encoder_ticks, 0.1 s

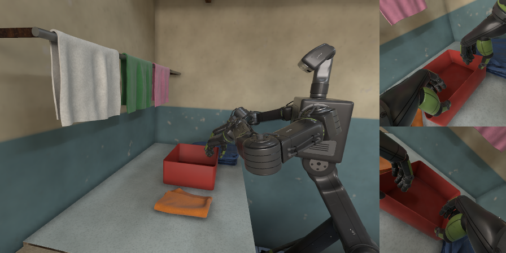R joints 69 30 -73 120 39 -89 71, 458 -34 160, 5 4 -100, 98 19 5, 30, tips 15 24 124, 21 69 126, 4 69 125, -13 70 122, -28 71 109. L joints 69 57 -79 133 41 -62 77, 429 108 161, 7 -30 -95, -97 19 -13, 30, tips 15 -24 124, 21 -69 125, 4 -69 125, -12 -70 121, -28 -72 109. Torso joints 464. Base. Camera 217 988 487, 37 -90 -21, -92 -39 4
2829,2390,1214,3415,2486,1030,2852,30,15,24,124,21,69,126,4,69,125,-13,70,122,-28,71,109,2837,2702,1151,3564,2512,1348,2922,30,15,-24,124,21,-69,125,4,-69,125,-12,-70,121,-28,-72,109,464,0,0,2048

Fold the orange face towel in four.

2829,2388,1213,3409,2486,1033,2849,30,15,24,124,22,69,125,4,68,125,-13,70,122,-28,72,109,2836,2702,1150,3559,2514,1353,2919,30,15,-24,124,21,-69,125,4,-69,125,-12,-70,121,-27,-72,109,464,5,3,2054
